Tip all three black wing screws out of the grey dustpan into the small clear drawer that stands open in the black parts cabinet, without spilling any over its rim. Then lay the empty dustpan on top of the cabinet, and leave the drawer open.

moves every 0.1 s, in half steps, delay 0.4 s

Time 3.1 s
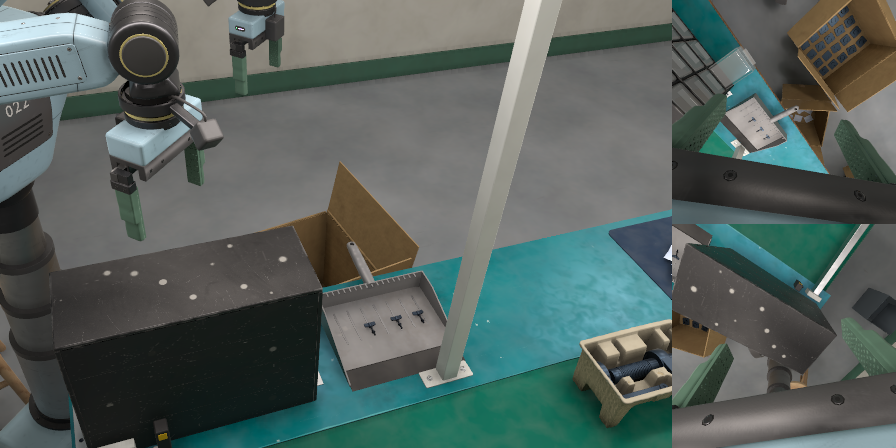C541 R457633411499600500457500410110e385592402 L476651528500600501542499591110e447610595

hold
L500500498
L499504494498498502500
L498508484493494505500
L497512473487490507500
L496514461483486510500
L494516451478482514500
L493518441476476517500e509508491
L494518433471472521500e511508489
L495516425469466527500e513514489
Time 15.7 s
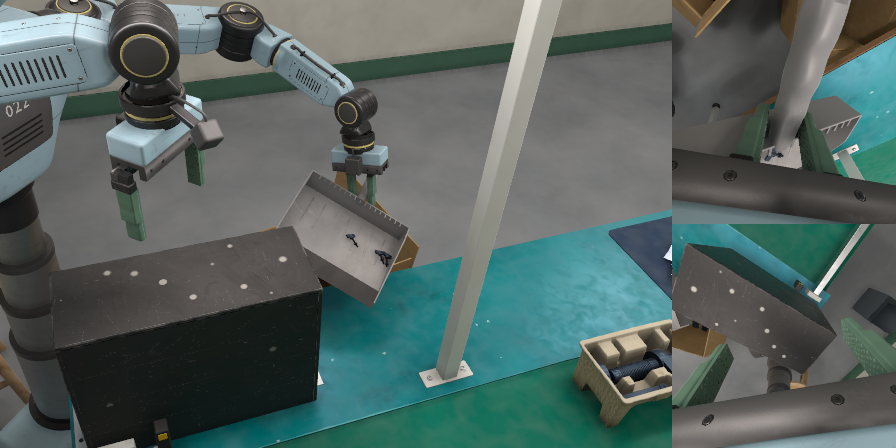C541 R458634411499600500457500410110e385592402 L530729538512597478590480462030e460655584

L473474491513528512500e513480475
L472474485513528506500
L473472477514528502500
L475474473514528498500
L479476469511526495500
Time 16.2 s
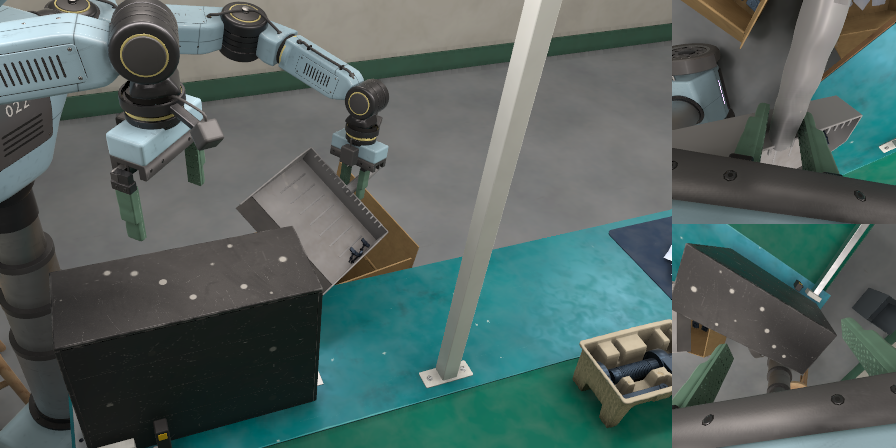C541 R457633411499600500457500410110e385592402 L523722537492599487578498437030e462652578

L483480474509520495500
L486484478505516495500
L490490485502512496500
L495492489502506500500
hold
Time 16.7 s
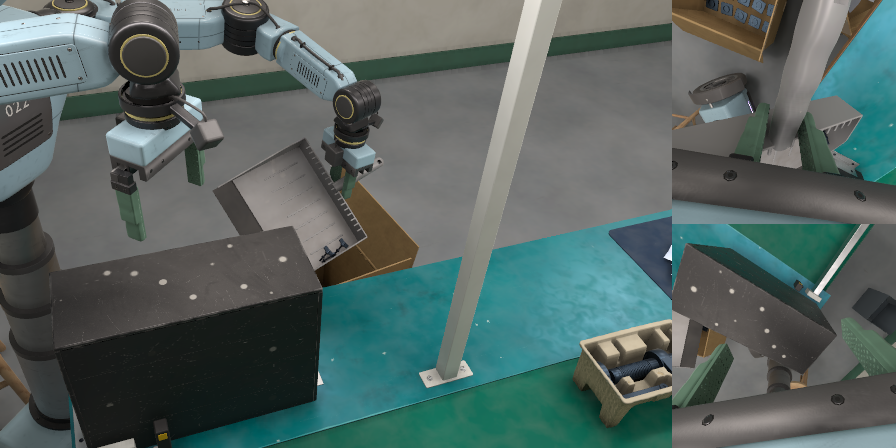C541 R458634411499600500457500410110e385592402 L516715529493600504558507419030e464646575

hold
hold
hold
L496496498500502500500
L495492493504502496500
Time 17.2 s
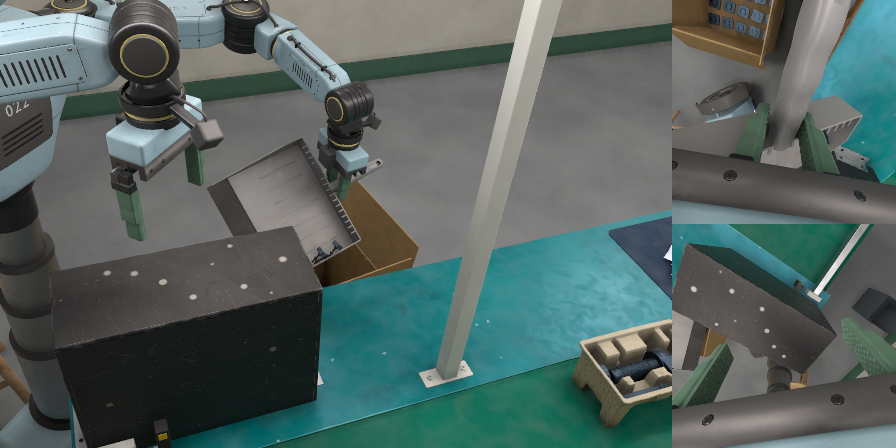C541 R457634411499600500457500410110e385592402 L515714526495600506553508416030e464645574

L493484489509502495500
L490480485511504495500
L488482484509504495500
L487484488509504493500
L487484488507504493500
L489484489507502495500
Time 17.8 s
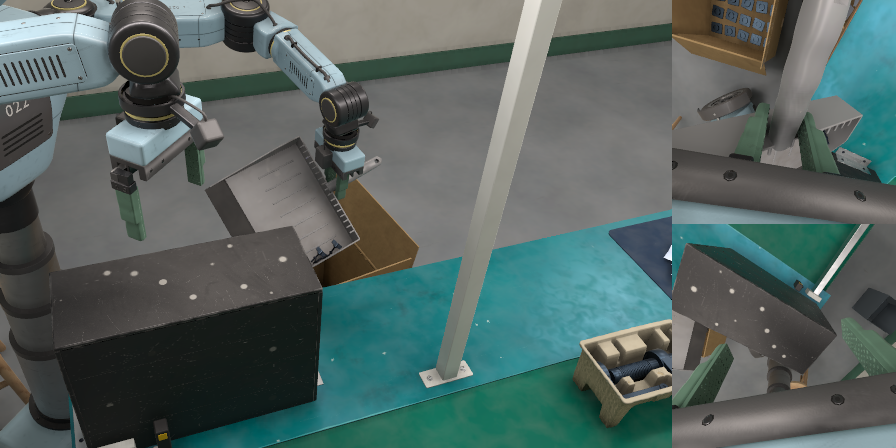C541 R457634411499600500457500410110e385592402 L513711524500599512551510415030e465643573

L489486489507502495500
L487488490505502493500e500486498
L485488490505502491500e500484498
L487486492505500491500
L485486490505500493500
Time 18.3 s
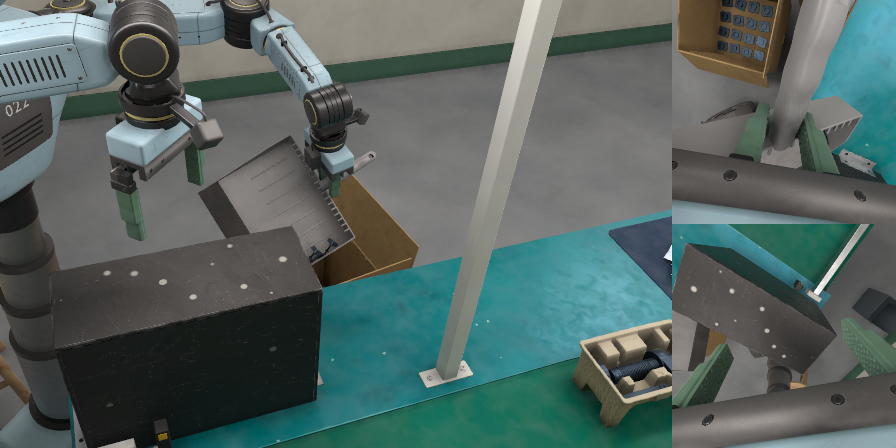C541 R457634411499600500457500410110e385592402 L511707521507598519550513414030e465641572

L485486492505500493500
L483488492505500493500
L481488492505500493500
L479486488507500491500
L479484488507500489500
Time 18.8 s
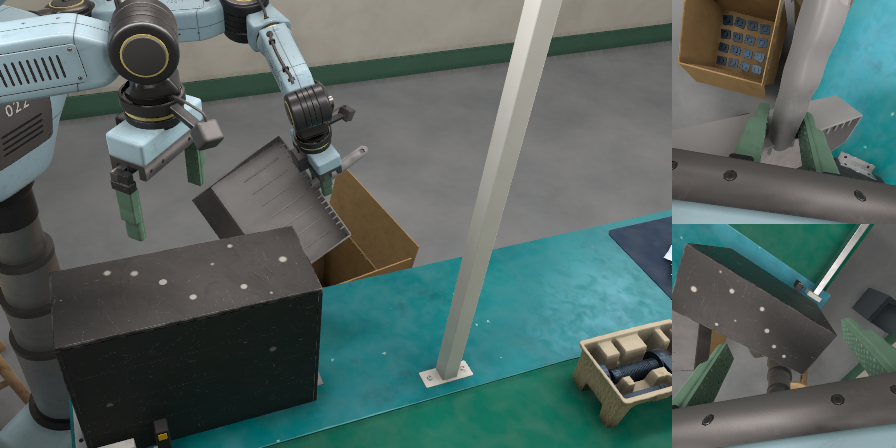C541 R458634411499600500457500410110e385592402 L506704518518595524551512415030e465637571

L477482487507500489500
L473482487509500489500
L470484484510500487500
L470482482510500485500
L468482482510500485500
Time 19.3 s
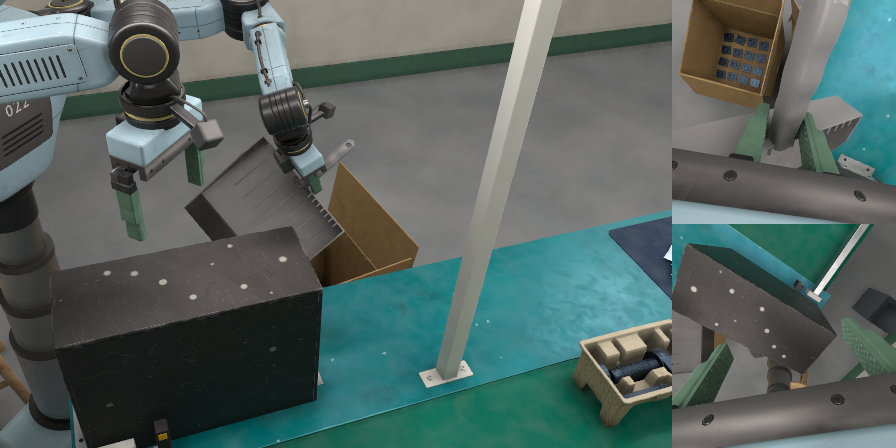C541 R458634411499600500457500410110e385592402 L502700515527592530552512415030e465636569

L466484482510500485500
L466486482510500485500e501476458
L470486482510500485500e499466458
L478488485507500489500e498470468
L485492492505500495500e497478475
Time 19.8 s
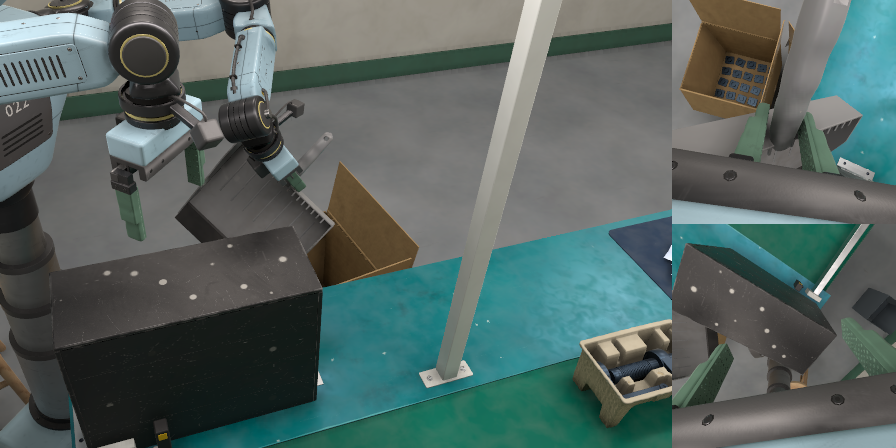C541 R457634411499600500457500410110e385592402 L493696511540584538554512417030e466633563

hold
hold
L500500500
L498500500500500500500
hold
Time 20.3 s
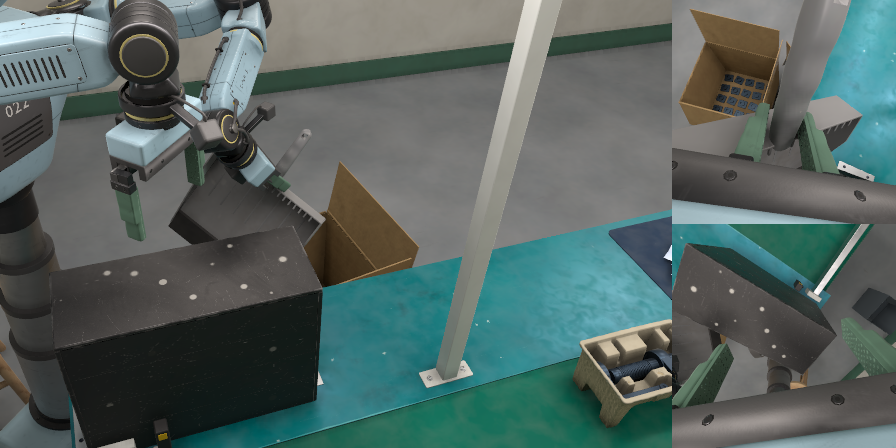C541 R457634411499600500457500410110e385592402 L487693507548576543555512417030e466626554

hold
L498492500
L496482502
L491466505496502502500e492468515
L487452509493504505500e487452525
L483442510489508509500e484454547
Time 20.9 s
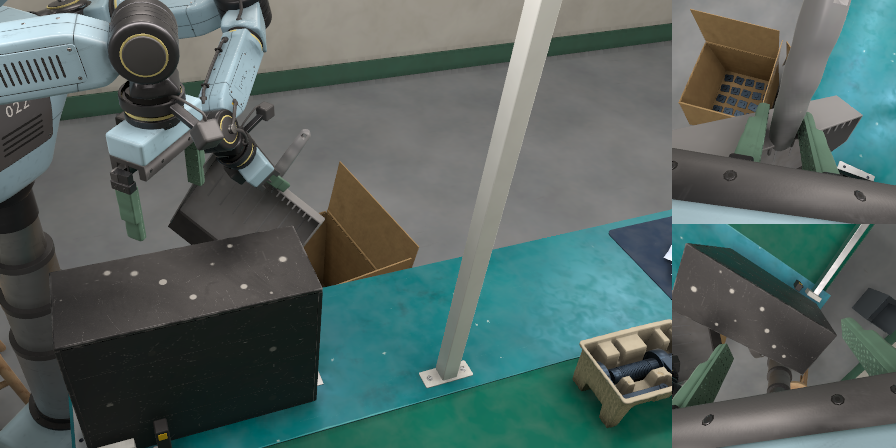C541 R457634411499600500457500410110e385592402 L487693507548576543555512417030e466626553

L479438510482512514500e482466564
L479442508476516515500e479478574
L481450504474516517500
L482456502474516517500
L484460498474516517500
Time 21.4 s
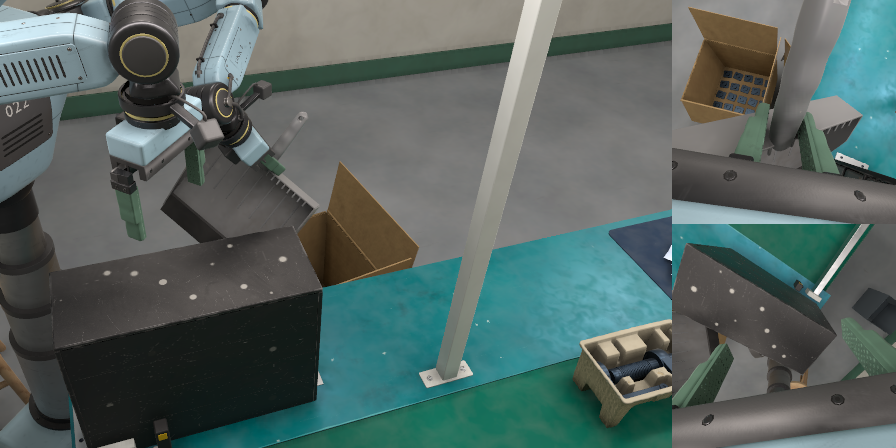C541 R457633411499600500457500410110e385592402 L484683508547580537551509415030e464618559

L484464496472514517500
L485466494472512517500
L487470490472512517500
L487474486472512517500
L490480479470512519500
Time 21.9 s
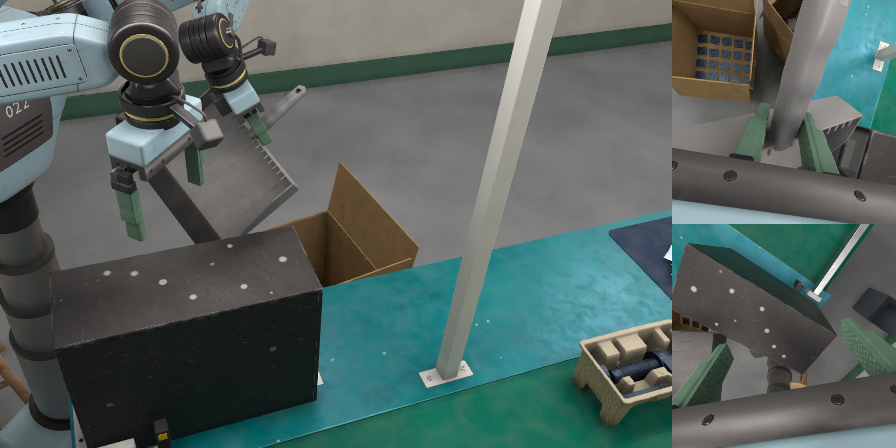C541 R457634411499600500457500410110e385593402 L479669509538592509537494407030e458615579

L494484469470510517500
L499492456470508517500
L503502440470508517500
L507514422470508517500
L513524409470508515500
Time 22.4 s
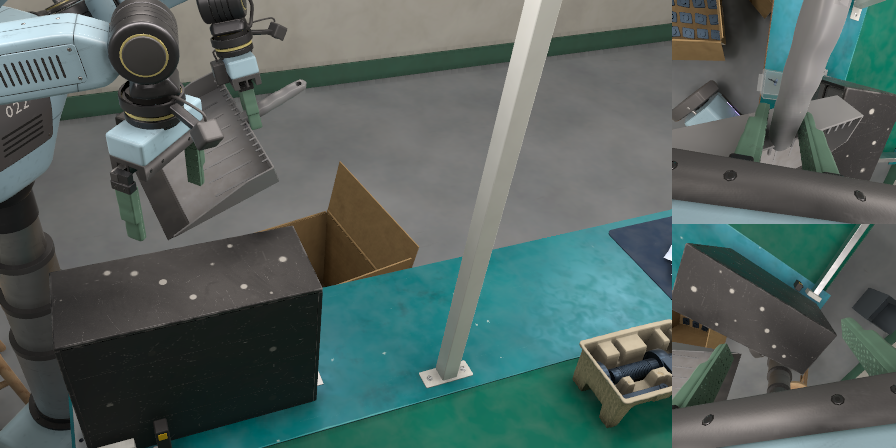C541 R457633411499600500457500410110e385593402 L475661505520595476528471409030e454621591

L515532403477506509500
L518536401483504506500e532518433
L520536402487504505500e529510425
L521538404494504501500
L519538408
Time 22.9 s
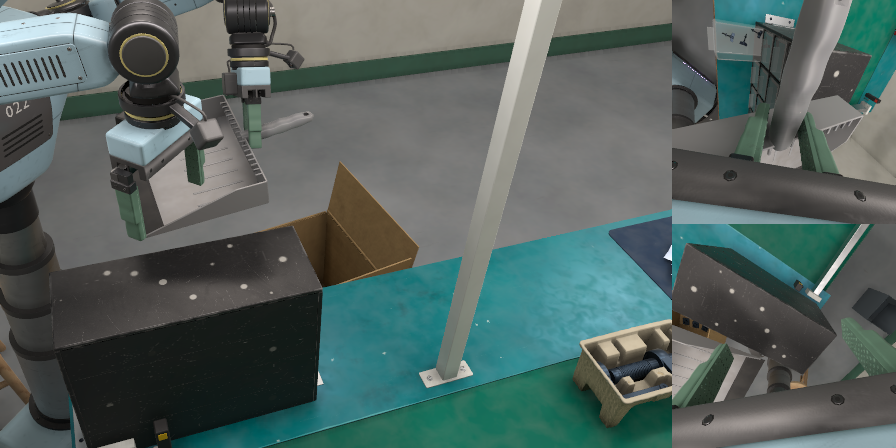C541 R457633411499600500457500410110e385593402 L478665485505586450527450417030e460628583

L518536412498502500500
L517532423
L513526437
L509524457
L505526474
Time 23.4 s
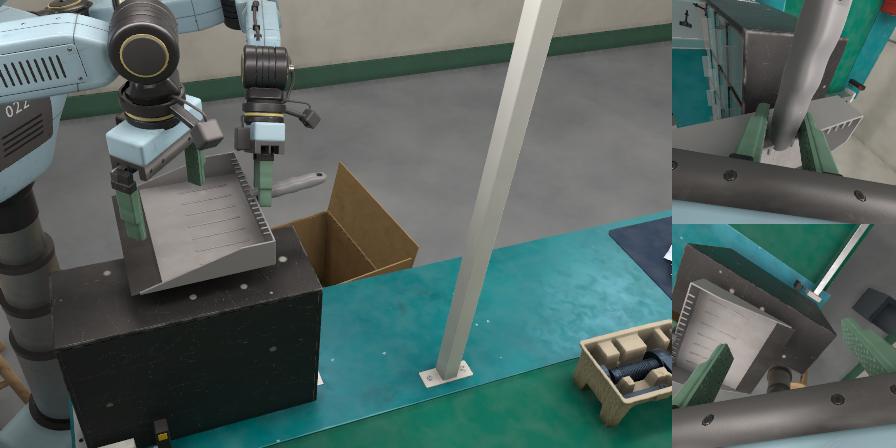C541 R458634411499600500457500410110e385592402 L484675459502583444525445420030e467632560

L501522488
L498516498
L500508500
L500506500e500496500
hold
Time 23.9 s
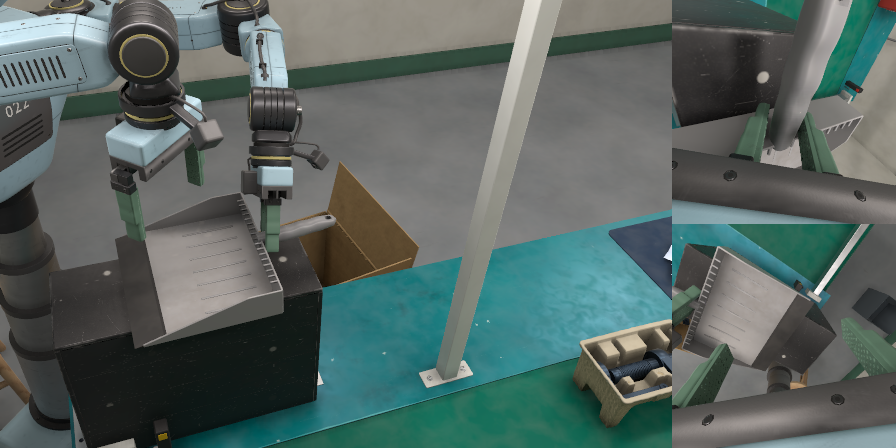C541 R457634411499600500457500410110e385592402 L487683446502582443525445420030e467635550

hold
L500500500
hold
hold
hold
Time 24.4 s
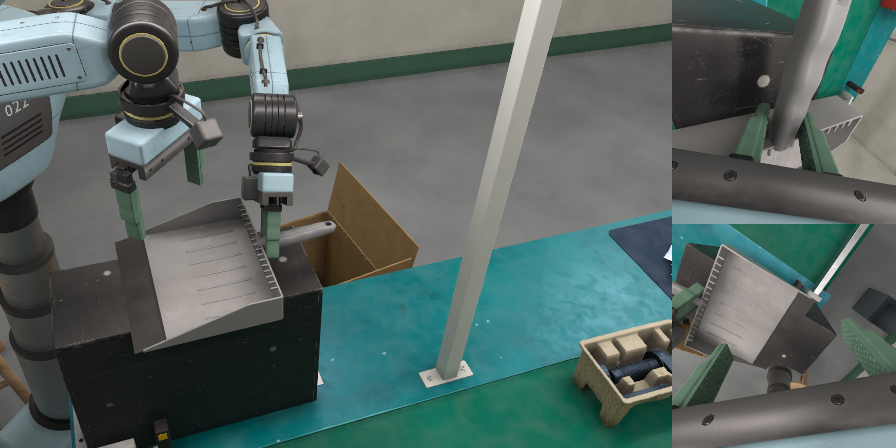C541 R457633411499600500457500410110e385592402 L487684446502582443525445420030e467635549

L500500500500500500516
hold
hold
hold
hold
hold
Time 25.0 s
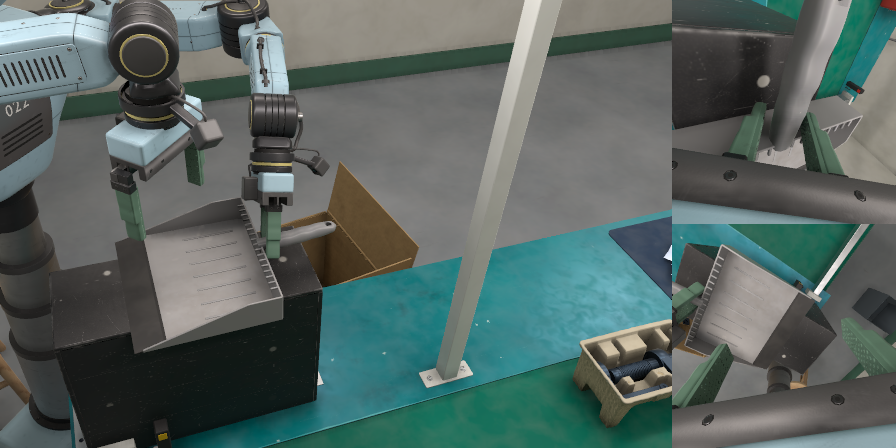C541 R457634411499600500457500410110e385592402 L487684446502582443525445420044e467635549

hold
L502500504
L503496508
L506484517
L509470525
L514456536
L517444544
L518438548
L518440548e494476536
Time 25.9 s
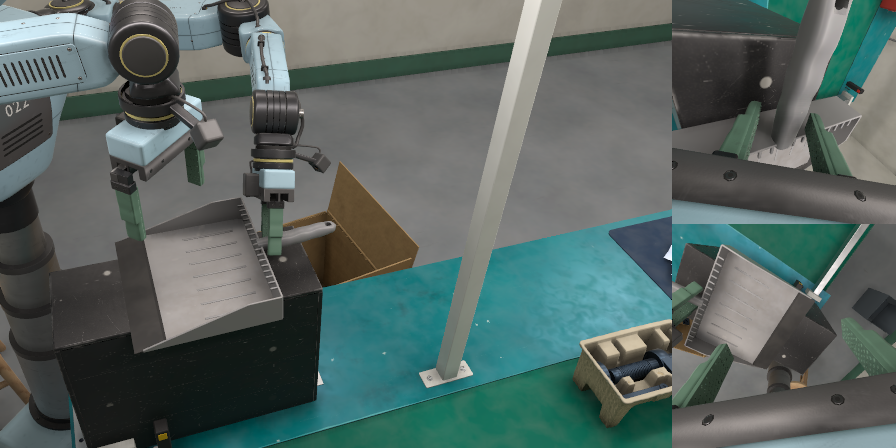C541 R457634411499600500457500410110e385592402 L488682449502582443525445420046e467634553

L517448542500502500500e492476531
L514460534
L509474523
L507482513
L503492506
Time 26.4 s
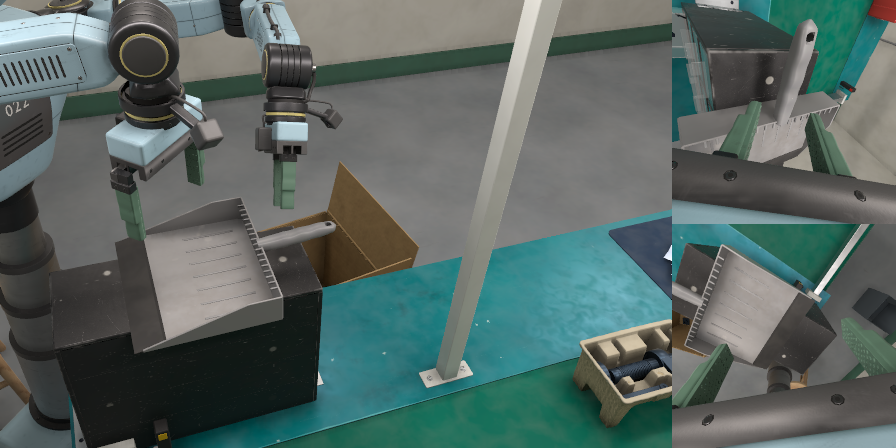C541 R457633411499600500457500410110e385592402 L492668460502582443525445421046e466630561

hold
L500500500
hold
hold
hold
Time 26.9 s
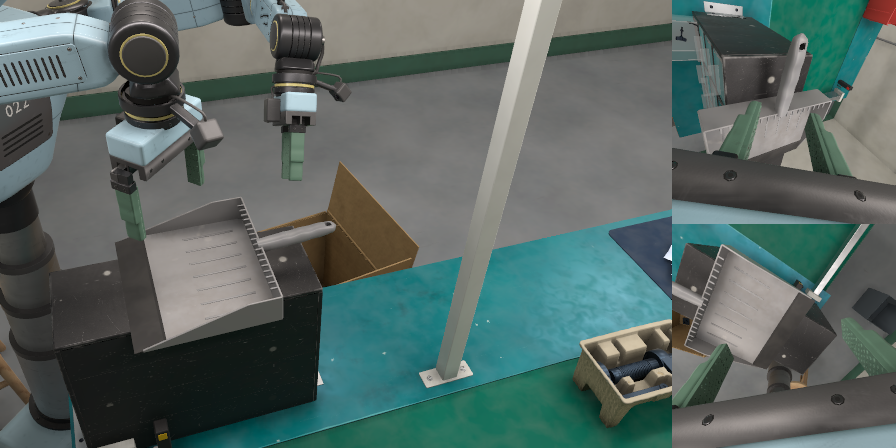C541 R457633411499600500457500410110e385592402 L494661466502582443524445420046e465627565

hold
hold
hold
hold
hold
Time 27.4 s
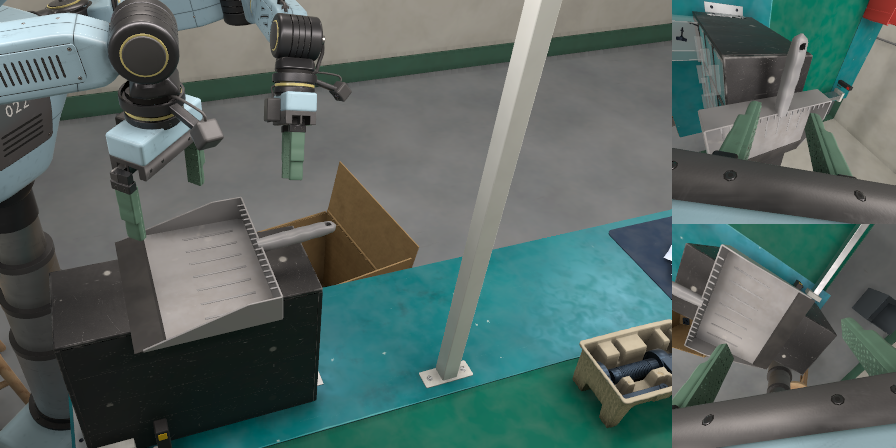C541 R457633411499600500457500410110e385592402 L494661466502582443524445420046e465627565

hold
hold
hold
hold
hold
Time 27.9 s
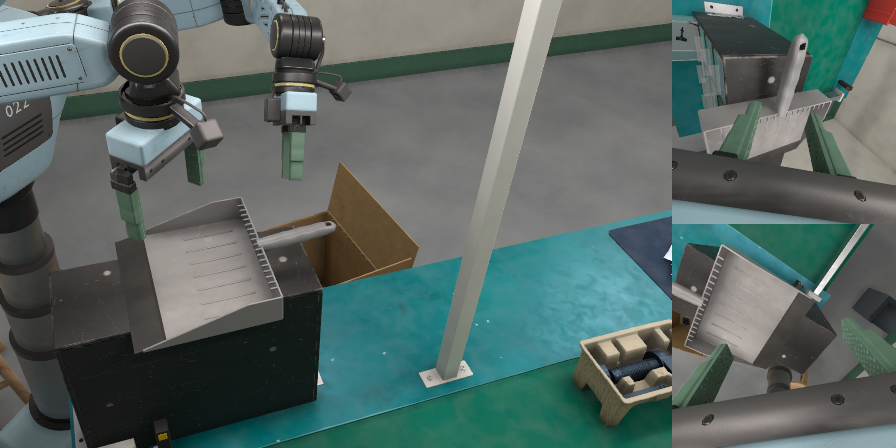C541 R457633411499600500457500410110e385592402 L494661466502582443524445420046e465627565

done
